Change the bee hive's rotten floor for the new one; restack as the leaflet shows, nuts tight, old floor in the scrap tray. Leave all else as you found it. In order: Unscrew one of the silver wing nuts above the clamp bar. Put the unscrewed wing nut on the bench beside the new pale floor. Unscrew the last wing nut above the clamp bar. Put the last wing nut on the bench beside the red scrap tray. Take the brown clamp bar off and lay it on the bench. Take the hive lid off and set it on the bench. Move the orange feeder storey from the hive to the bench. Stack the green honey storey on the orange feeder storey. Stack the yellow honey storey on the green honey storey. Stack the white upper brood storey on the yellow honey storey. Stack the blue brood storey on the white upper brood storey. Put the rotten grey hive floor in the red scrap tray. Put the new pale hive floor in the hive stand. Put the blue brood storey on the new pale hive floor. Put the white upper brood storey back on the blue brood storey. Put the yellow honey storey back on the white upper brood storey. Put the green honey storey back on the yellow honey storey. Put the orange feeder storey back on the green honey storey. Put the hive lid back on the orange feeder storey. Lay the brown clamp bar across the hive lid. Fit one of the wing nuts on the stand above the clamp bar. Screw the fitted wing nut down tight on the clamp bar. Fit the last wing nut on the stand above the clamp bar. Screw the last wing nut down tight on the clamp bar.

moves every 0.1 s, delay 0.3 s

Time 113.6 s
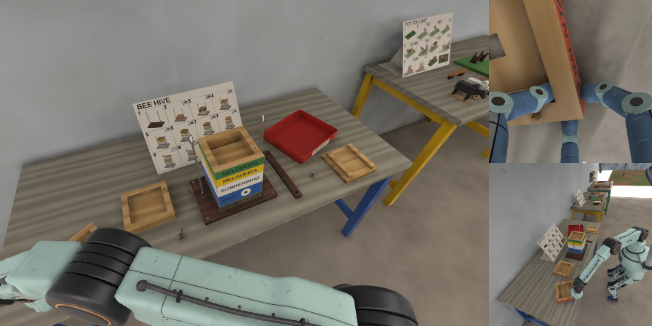C547 R373691298497598518516519403029t500475646i519509645m481510645e451586276

hold
hold
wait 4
R500494500
R501483500
R502474501
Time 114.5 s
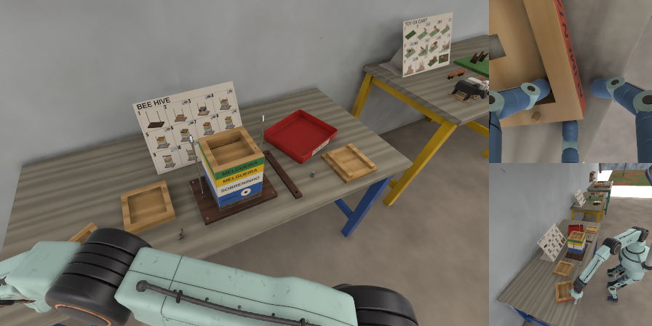C547 R373691298497598519516519403048t500468646i528515646m472515646e451586276

R505469504
R514467509499501500500
R526463517499503500500
R536462523498504499500
R541464526498504499500
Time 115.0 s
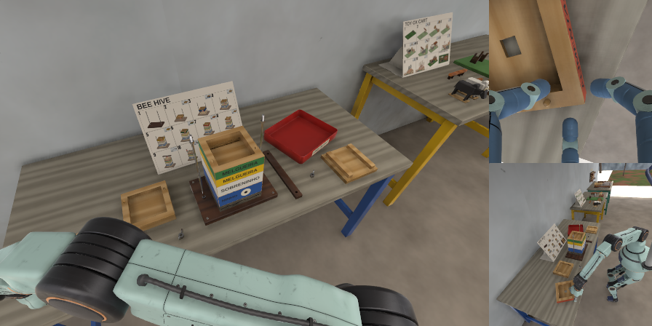C547 R375679299496598519515519403048t500468646i528515646m472515646e454573278

R543467528498505499500
R544468529498506499500
R545469529497507499500
R545470530497508499500
R545471531497508498500
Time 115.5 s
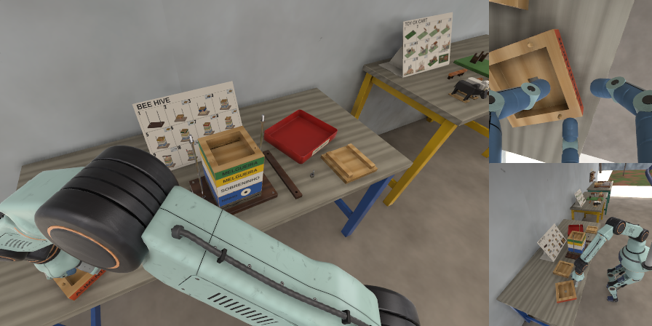C547 R396660312497599516508516402048t500468646i528515646m472515646e470547286

R545472531497508498500
R545472532497508499500
R545472532497509500500
R545473532497508499500
R545473532497507499500
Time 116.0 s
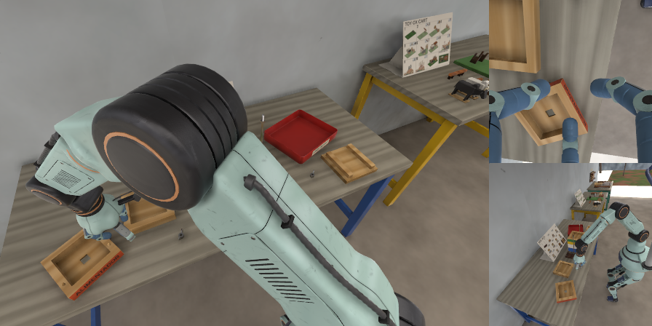C547 R420644328500599511493511401048t500468646i528515646m472515646e488531292

R545474532497507500500
R546476533497507500500
R547480534498507499500
R547485535498507499500
R548492536498506500500
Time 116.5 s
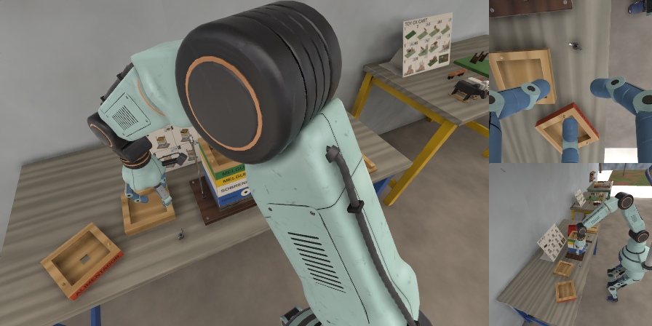C547 R445629345500600505479505402048t500468646i528515646m472515646e505522295

R546499535498505500500
R540504530499505499500
R530507523499504499500
R517507514
R507504506500501500500
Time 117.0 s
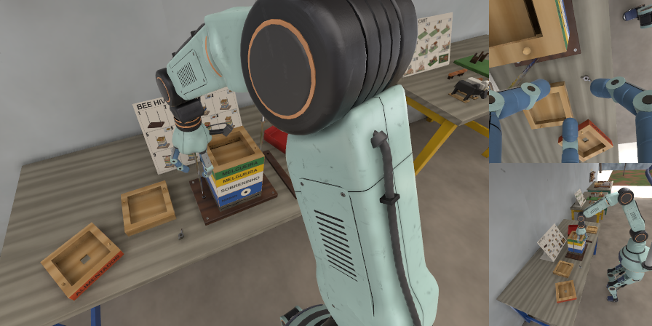C547 R471624364500600500468500405048t500468646i528515646m472515646e515521300

hold
hold
R502512500501500499500
R504523500
R502527500
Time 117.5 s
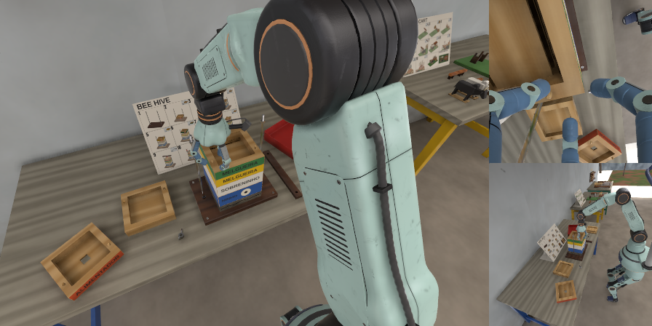C547 R477626369500600500465499406048t500468646i528515646m472515646e516522302

R500523500
R500514499
hold
hold
hold
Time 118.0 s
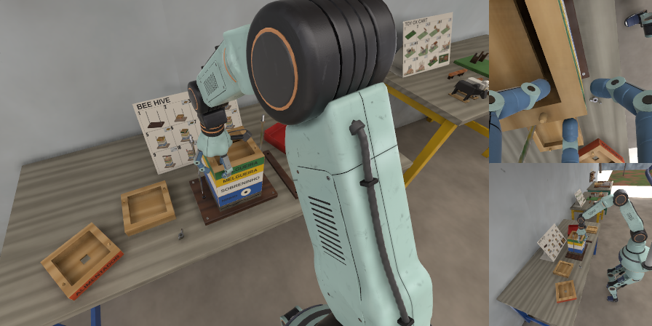C547 R478637368501600500465500406048t500468646i528515646m472515646e513525306

Rt500505500i496498500m504498500
hold
Ri496498500m504498500
Rt500505500i496498500m504498500
Ri496498500m504498500
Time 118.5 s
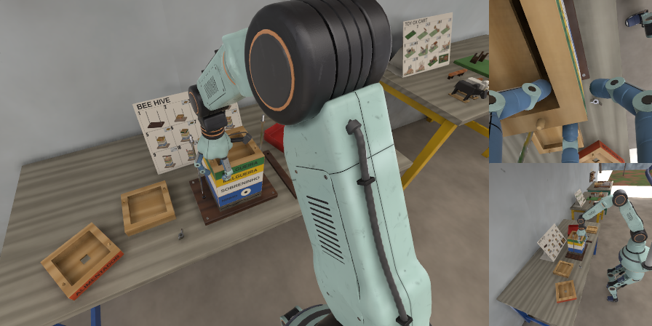C547 R478637368500600500465500406042t500471646i526514646m475514646e513525306

Rt500505500i496498500m504498500
Rt500505500i496498500m504498500
Rt500505500i496498500m504498500
Rt500502500i496498500m499500500
Rt500499500i496498500m499500500
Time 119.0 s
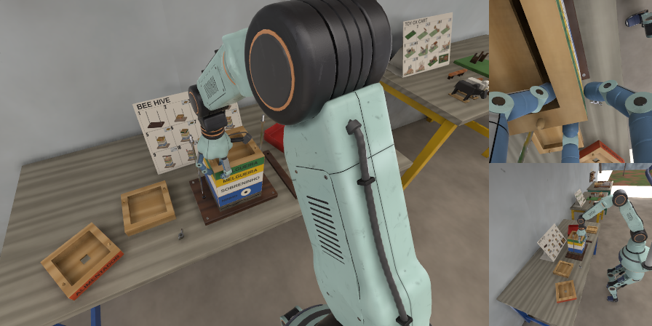C547 R478637368500600500465500406030t500478646i520511646m479512647e513525306

Rt500506497i493496496m509495496
Rt500517492i481489489m522487488
Rt500522489i476486484m527484483
Rt500521489i475486483m526485483
Rt500523487i472484480m527483481
Rt500525486i469482477m530481478
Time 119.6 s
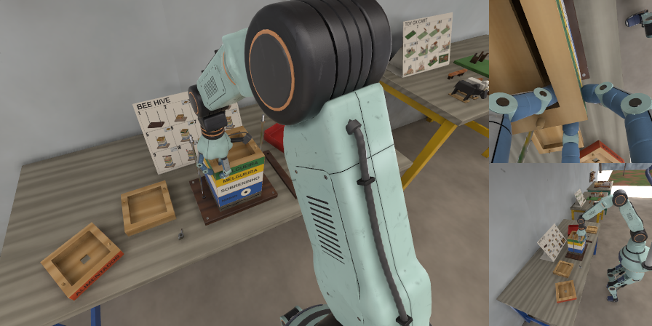C547 R478638368500600500465500406023t500482645i517510646m483511646e513525306

R500494499505500498500t500526485i468481476m531481477
R500485497513500495500
R500479492515500494500t500523487i470483479m528482481
R502479486512500496500t500520489i475487484m522486486
R507482476507500498500t500523487i472486482m525485484
R513488462t500526484i470484478m528483481
R516493450501500499500t500528483i468483477m529483479
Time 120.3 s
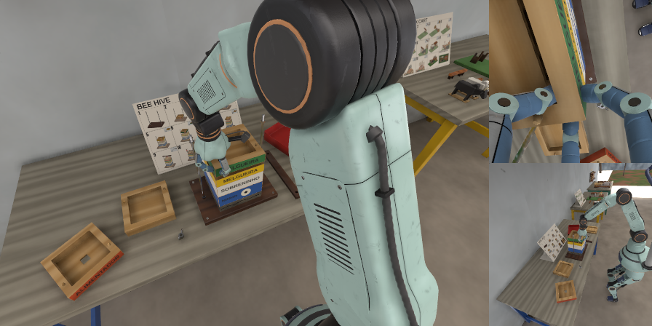C547 R478631367507598516466518408022t500481646i517509645m484509645e516519296

R515496444i469483477
R506498443500499499500
R492500446500497499500
R475502453499494500500
R459503462499493500500
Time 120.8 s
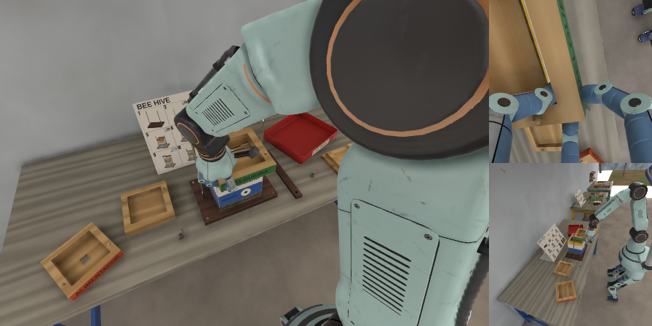C547 R485627343508598521466522408022t500481646i517509645m483509645e527511278

R448505471500492499500
R443507478500491500500
R442508481499492500500
R442510483500492500500
R442514484500492501500
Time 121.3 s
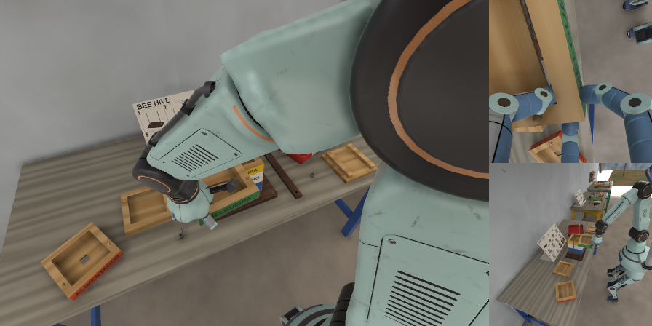C547 R466629322506597522478522405022t500481646i517509645m483509645e519512277

R442518484500492501500
R443521485500492501500i470482478m529483481
R446524486501492501500
R447527487501492500500
R447529487501492500500
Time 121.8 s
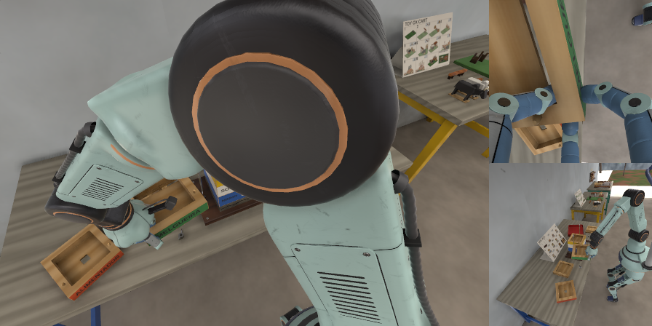C547 R435636313503598521492521403022t500481646i517509645m483509645e497522281

R447531487500493501500
R448531488500494501500
R448532488501494501500
R448532487501495501500
R450532487501495501500
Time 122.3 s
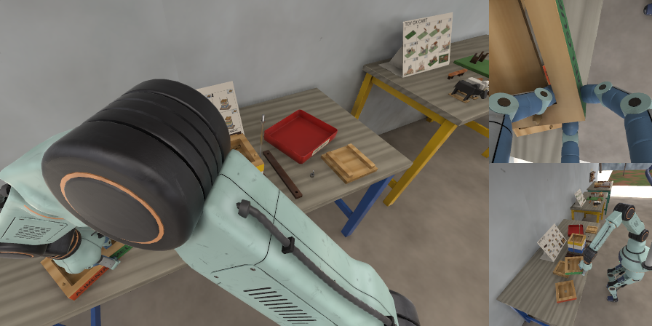C547 R407651306501598521505521402022t500481646i517509645m483509645e473541280

R452531488501496501500
R459528490501496502500
R470525493
R481517496501498501500
R492508498t500528482i470482478m528483481
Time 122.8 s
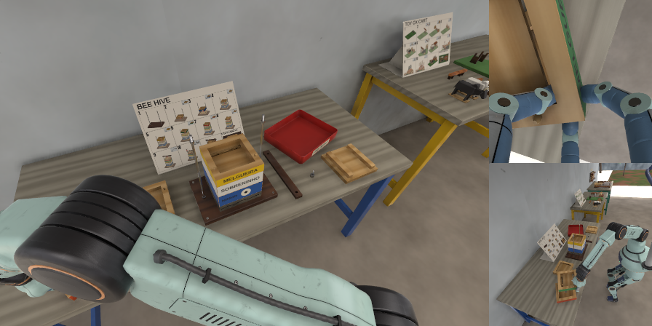C547 R380668300499598521513521403022t500481646i517509645m483509645e456568277

hold
hold
R500499500501500501500
hold
hold
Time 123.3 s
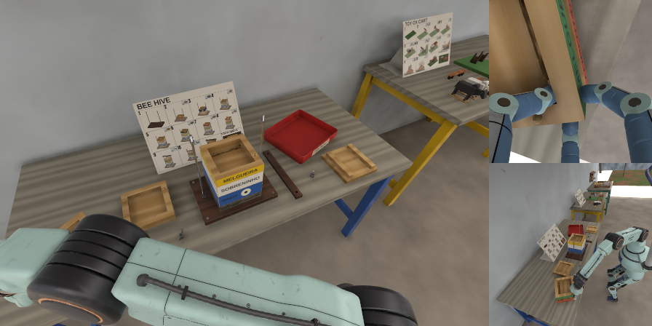C547 R373674298498598521516521403022t500481646i517508645m483509645e453575275

R499504500499500500500
R498509500497500500500
R498510501
R500508501
R500506500t500529482i471481478m527482482
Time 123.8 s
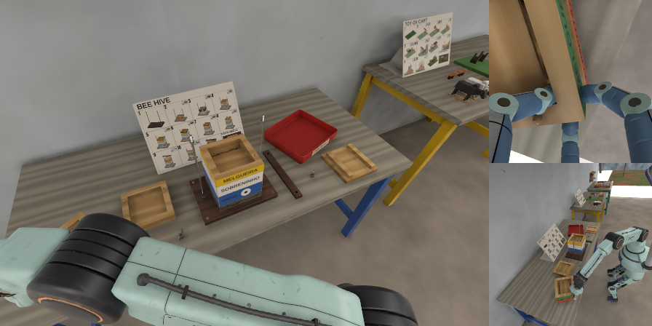C547 R373676298498598519516519403022t500481646i517509645m483509645e452577276

R500506500
R500507500
R500508500
R500505500
hold
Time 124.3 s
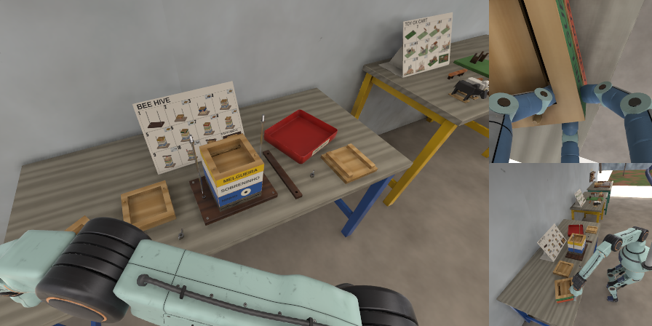C547 R373680298497598518516518403022t500481646i517508645m483509645e452580277

hold
R500501500500500500500t500516492i484489491m515491493
Rt500501500i499500500m501500500
Rt500498500i502501500m498501500
Rt500496500i503502500m497502500
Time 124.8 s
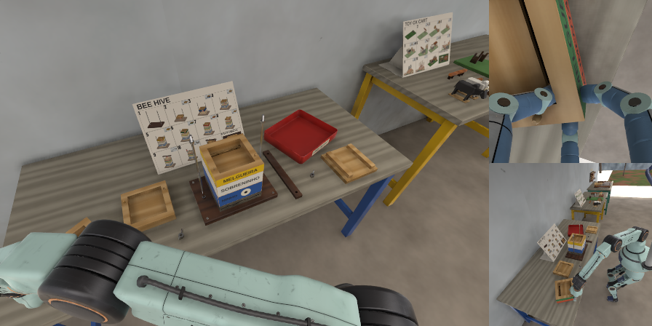C547 R373682298497598517515517403022t500480646i517508645m483509645e452581277

Rt500490499i509505500m491505500
Rt500489499i510507501m489506501
Ri508505501m493505501
Rt500497500i503503501m497502501
Rt500501501
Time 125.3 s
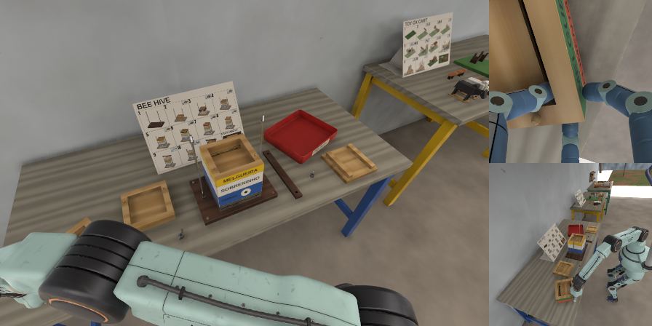C547 R373682298497598518515518403040t500471646i524513645m476513646e452581277

hold
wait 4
R500494500
R500483500
R503473501
R507468504500501500500
